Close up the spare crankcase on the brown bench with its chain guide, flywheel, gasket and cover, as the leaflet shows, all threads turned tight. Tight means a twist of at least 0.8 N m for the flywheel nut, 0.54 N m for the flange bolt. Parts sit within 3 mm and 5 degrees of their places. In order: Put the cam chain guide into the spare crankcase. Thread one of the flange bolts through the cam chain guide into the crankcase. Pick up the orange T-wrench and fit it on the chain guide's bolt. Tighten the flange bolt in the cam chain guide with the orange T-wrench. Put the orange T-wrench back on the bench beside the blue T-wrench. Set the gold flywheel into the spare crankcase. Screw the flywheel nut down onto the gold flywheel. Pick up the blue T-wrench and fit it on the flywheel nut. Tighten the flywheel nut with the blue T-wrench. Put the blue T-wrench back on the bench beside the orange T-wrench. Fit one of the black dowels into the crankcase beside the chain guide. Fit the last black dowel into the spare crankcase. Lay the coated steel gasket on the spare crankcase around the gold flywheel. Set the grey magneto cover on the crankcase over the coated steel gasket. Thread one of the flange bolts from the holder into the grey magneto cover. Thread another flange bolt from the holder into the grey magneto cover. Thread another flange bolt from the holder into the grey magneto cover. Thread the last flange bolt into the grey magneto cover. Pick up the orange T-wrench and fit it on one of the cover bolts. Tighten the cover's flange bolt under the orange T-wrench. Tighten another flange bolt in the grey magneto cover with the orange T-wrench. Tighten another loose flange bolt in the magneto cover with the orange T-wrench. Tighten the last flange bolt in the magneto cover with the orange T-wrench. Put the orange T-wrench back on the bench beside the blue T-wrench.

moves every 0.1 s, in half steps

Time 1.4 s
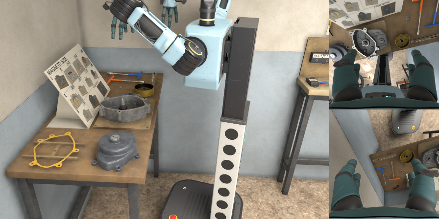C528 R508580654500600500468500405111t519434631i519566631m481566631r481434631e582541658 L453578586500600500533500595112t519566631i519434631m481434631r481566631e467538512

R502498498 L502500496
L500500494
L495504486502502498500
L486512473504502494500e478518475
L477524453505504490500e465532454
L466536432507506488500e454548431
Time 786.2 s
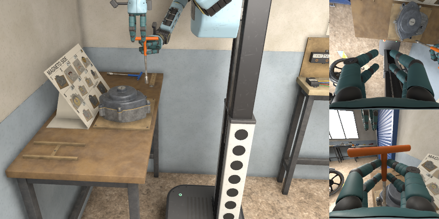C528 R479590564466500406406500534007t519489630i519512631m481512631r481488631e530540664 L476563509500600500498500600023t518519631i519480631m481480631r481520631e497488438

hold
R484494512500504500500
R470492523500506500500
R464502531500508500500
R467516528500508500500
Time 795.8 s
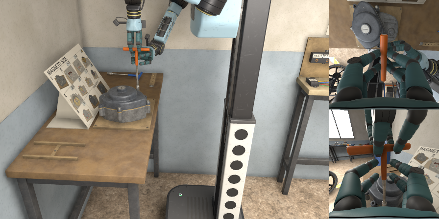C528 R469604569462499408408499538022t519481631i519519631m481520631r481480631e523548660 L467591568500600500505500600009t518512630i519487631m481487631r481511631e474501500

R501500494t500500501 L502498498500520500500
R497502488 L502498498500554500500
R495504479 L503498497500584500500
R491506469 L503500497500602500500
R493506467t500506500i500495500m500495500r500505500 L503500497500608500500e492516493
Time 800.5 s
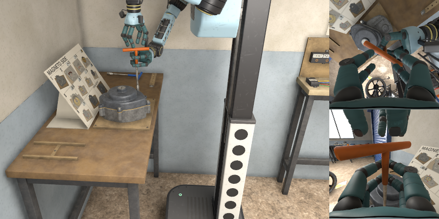C528 R467605565462498408408499538000t519498630i519508631m481506630r481496629e520551658 L467585568500600500560500580041t519528631i519472631m481472631r481529631e473501497

L502498498500356500500e518470517
L503498497500358500500
L502498498500358500500
L502498498500358502500
L502498498500358502500e526468523
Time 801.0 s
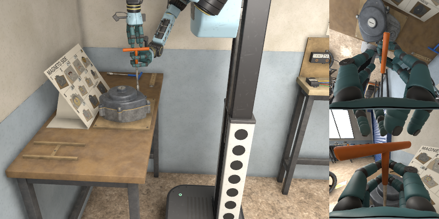C528 R467605565462498408408499538000t519498630i519508631m481506630r481496629e520551658 L467585568500600500461500592041t519528631i519472631m481472631r481529631e478494501

L501498496500358500500
L503500497500358500500e516484515
L502498498500358500500e503498505
L503500497500358500500e500504502
L502498498500358500500e500502502
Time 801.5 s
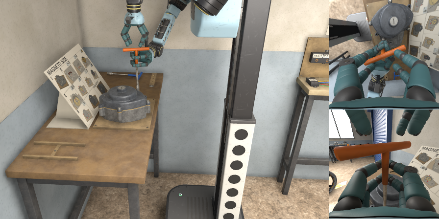C528 R467605565462498408408499538000t519498630i519508631m481506630r481496629e520551658 L467585568500600500401500512041t519528631i519472631m481472631r481529631e481490503

L503500497500358500500e500502502
L502498498500358500500e496506499
L503500497500358500500
L502498498500356500500e511490512
L502498498500356500500
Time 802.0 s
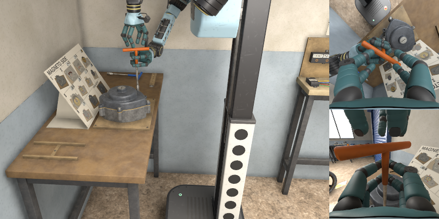C528 R467605565462499408408499538000t519498630i519508631m481506630r481496629e520551658 L467585568500600499440500420041t519528631i519472631m481472631r481529631e482490504

L502498498500382500500
L503500497500428500500
hold
hold
R502498498
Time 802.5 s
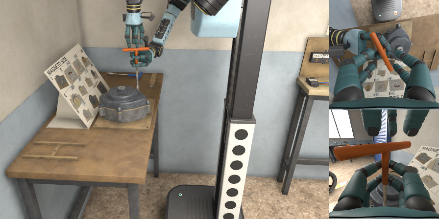C528 R467605565462499408408499538000t519498630i519508631m481506630r481496629e520551658 L468585568500600499478500402041t519528631i519472631m481472631r481529631e484487507

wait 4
L503500497
hold
hold
L506508501500478500500
L511518502500458500500
L511526502500460502500
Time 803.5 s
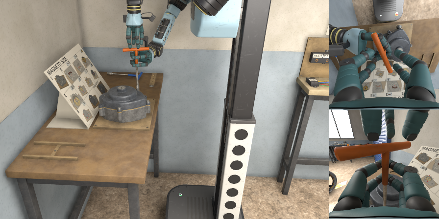C528 R467605565462499408408499538000t519498630i519508631m481506630r481496629e520551658 L468586568501600499488499401041t519528631i519472631m481472631r481529631e485487508

L506528499
L503524497
L502518498t500495500i500505500m500505500r500495500e488518501
Le489514498
L502504498t500495500i500505500m500505500r500495500
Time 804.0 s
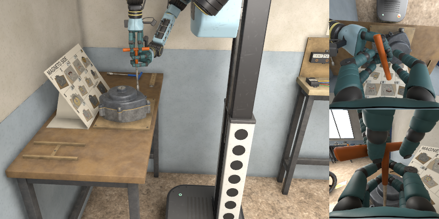C528 R467605565462499408408499538000t519498630i519508631m481506630r481496629e520551658 L469591569500600500498500400034t519525631i519475631m481474631r481526631e485489510

Lt500495500i500505500m500505500r500495500
Lt500495500i500505500m500505500r500495500
Lt500495500i500505500m500505500r500495500
Lt500495500i500505500m500505500r500495500
Lt500495500i500505500m500505500r500495500
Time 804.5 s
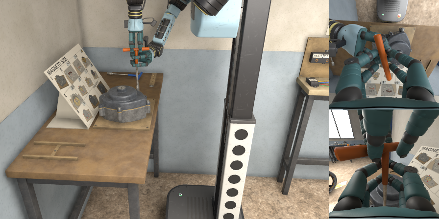C528 R467605565462498408408499538000t519498630i519508631m481506630r481496629e520551658 L469591569500600500498500400021t519518631i519481631m481481631r481519631e485489510

Lt500495500i500499500m500505500r500494500
Lt500495500i500499500m500505500r500494500
Lt500495500m500505500r500499500
Lt500495500m500505500
Lt500495500m500501500
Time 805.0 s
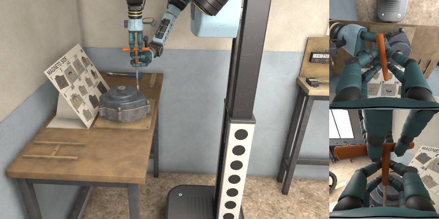C528 R467605565462499408408499538000t519498630i519508631m481506630r481496629e520551658 L469591569500600500498500400014t519511631i519481631m481487631r481515632e485489510

Lt500499500i500502500m500502499r500496499
Lt500494497i500512496m500511495r500486495
Lt500489494i500521491m500520490r500478490
Rt500510494i500481489m500483490r500514491 L503498497500508500500t500485491i500525488m500525486r500475487
Rt500504498i500491496m500492496r500505497 L503498497500546500500t500486492i500523489m500525487
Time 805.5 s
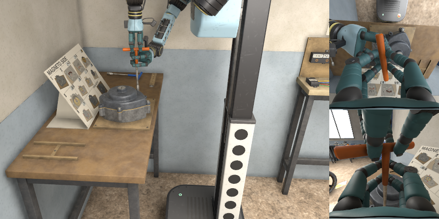C528 R467605565462499408408499538000t519498630i519508631m481506630r481496629e520551658 L469592569500600499497499400008t519508630i519483631m481488631r481513631e485490510

Rt500499500i500497499m500499499r500499500 L503496495500590500500t500487493r500477488
Ri500498499r500499500 L501496496500624500500e457540464
Ri500498498 L499496496500638500500
L499496496500640500500
L499498496500642500500
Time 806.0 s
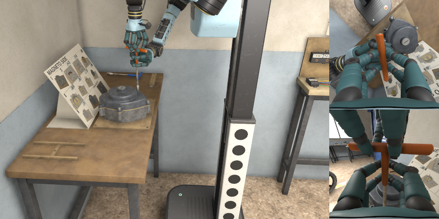C528 R467605565462499408408499538000t519496630i519509630m481507630r481493630e520551658 L468592568500600499425499434008t519508630i519484630m481489631r481513631e478496504

Ri500497499 L502498498500642500500
Rm500498499 L502498498500642500500
Rr500502499 L502498498500642500500
L502498498500642500500
L502498498502642500500
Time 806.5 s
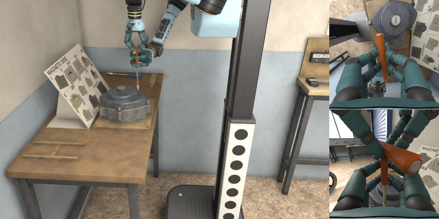C528 R467605565462499408408499538000t519496630i519509630m481507630r481493630e520551658 L468592568500600499405500532008t519508630i519484630m481489631r481513631e473503500

Rt500502499m500497499 L502498498502642500500
L503498497500642500500
L503498497500644502500
Rr500502499 L503498497500644502500
Ri500496498 L503498497502642500500
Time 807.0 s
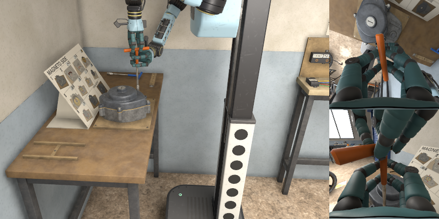C528 R467605565462499408408499538000t519496630i519509630m481507630r481493630e520551658 L468592568499600500480500598008t519508630i519484630m481489631r481513631e471508497

Rr500503499 L502498498502642500500e494518491
Rm500497499 L501498496500642500500
Ri500496499m500496499 L503498497500642500500
Rm500497499 L503498497500642500500
Rt500505498i500493497m500493497r500506498 L502498498500642500500
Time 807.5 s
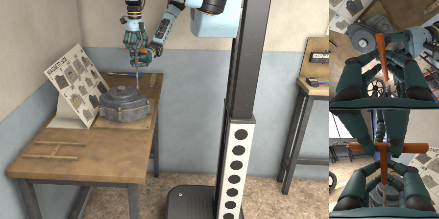C528 R467605565462499408408499538000t519495630i519509630m481507630r481493630e521551658 L468592568500600500575500566008t519508630i519484630m481489631r481513631e470512496

Rt500503499i500496499m500497499r500503499 L502498498500644500500
Rt500508497i500488495m500489495r500511496 L502498498500644500500
Rt500513493i500480489m500481489r500518490 L503498497502642500500
Rt500515492i500478487m500478487r500521488 L503498497502642500500e497512497
Rm500479488 L503498495500642500500
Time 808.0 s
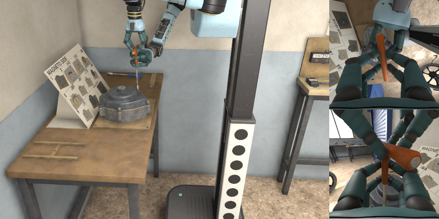C528 R467605565462499408408499538000t519498630i519507630m481506630r481496629e520551658 L468592569500600500595500469008t519508630i519484630m481489631r481513631e469516494

Ri500479488 L501498496500642500500
Rr500519489 L502498498500636500500
L502498498500596500500
L502498498500552500500t500490495i500516493m500519491r500482492
Ri500478488 Lt500497499i500506499m500507498r500494498
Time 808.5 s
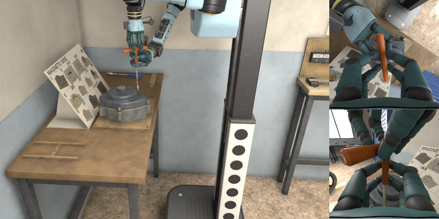C528 R467605565462499408408499538000t519498630i519507630m481506630r481496629e520551658 L468592568500600500541500409008t519508630i519484630m481489631r481513631e468518494

Lt500501500i500499500m500499500r500501500
Lt500503500i500497500m500497500r500503500
Lt500505500i500495500m500495500r500504500
L502498498t500509500i500493500m500493500r500506500
hold
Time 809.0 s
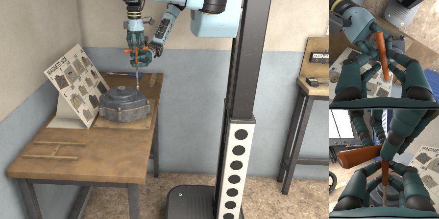C528 R467605565462499408408499538000t519498630i519508630m481506630r481496629e520551658 L468592568500600500539500408017t519513630i519480631m481485631r481517631e468518494

Li500499500r500502500
L503498497t500502501i500504500m500499500
L503496497
L503492497
L503474497
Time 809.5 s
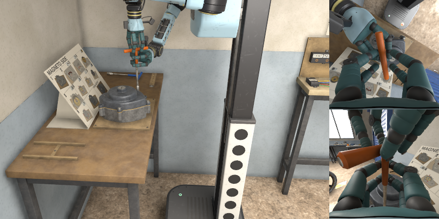C528 R467605565462499408408499538000t519498630i519508630m481506630r481496629e520551658 L468591568500600500539500408024t519520631i519480631m481480631r481520631e469518494

L502460498500492500500
L502462498500456500500
L502476498500416500500e504476499
L503490497500384500500
L502496498500372500500
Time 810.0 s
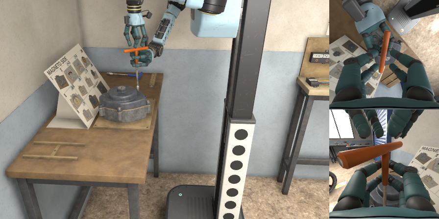C528 R467605565462499408408499538000t519498630i519508630m481506630r481496629e520551658 L468585568500600500564500424023t519520631i519480631m481480631r481520631e469513494

L502498498500366500500
L502498498500366500500
L503498497500366500500
L503500497500366500500
L503500497500366502500e506480507
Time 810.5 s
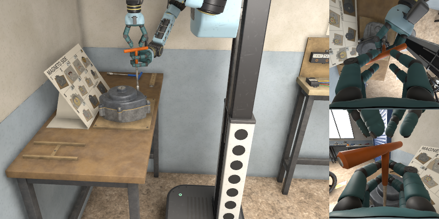C528 R467605565462499408408499538000t519498630i519508630m481506630r481496629e520551658 L468585568501600500598499520023t519520631i519480631m481480631r481520631e470511494

L502498498500366502500
L502498498500366502500
L502498498500366500500
L503498497500368500500e508480508
L503500497500368500500
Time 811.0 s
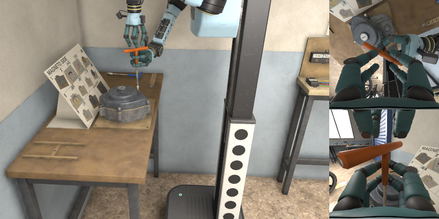C528 R467605565462499408408499538000t519498630i519508630m481506630r481496629e520551658 L468585568500600500546500589023t519520631i519480631m481480631r481520631e471506495

L502498498500366500500
L502498498500374500500
L502498498500410500500e510478508
L503500497500452500500
hold
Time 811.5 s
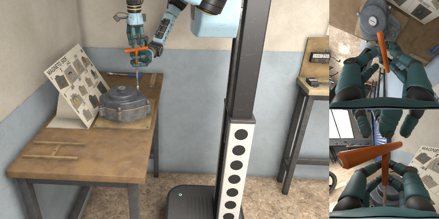C528 R467605565462499408408499538000t519498630i519508630m481506630r481496629e520551658 L468585568500600500464500593023t519520631i519480631m481480631r481520631e473502497

hold
L502498498
hold
L502504498500490502500
L500514498500474502500
L500522498500468500500
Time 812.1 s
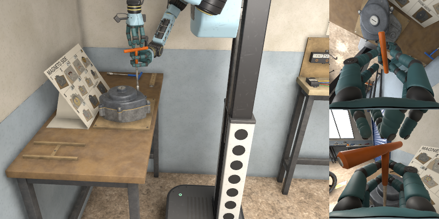C528 R467605565462499408408499538000t519498630i519508630m481506630r481496629e520551658 L468586568500600500456500590023t519520631i519480631m481480631r481520631e473501498

L500526498500476500500
L502526498
L502522498
L502514498t500494500i500504501m500505500r500494500
hold
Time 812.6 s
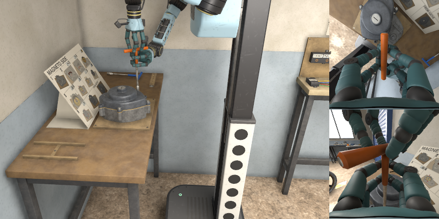C528 R467605565462499408408499538000t519498630i519508630m481506630r481496629e520551658 L468591569500600500446500584022t519519631i519481631m481481631r481519631e473504499

L503502497t500494500i500505500m500505500
Lt500494500i500506500m500505500r500494500
Lt500494500i500506500m500505500r500495500
Lt500499500i500501500m500501500r500497500
Lt500494497i500510496m500510496r500491496
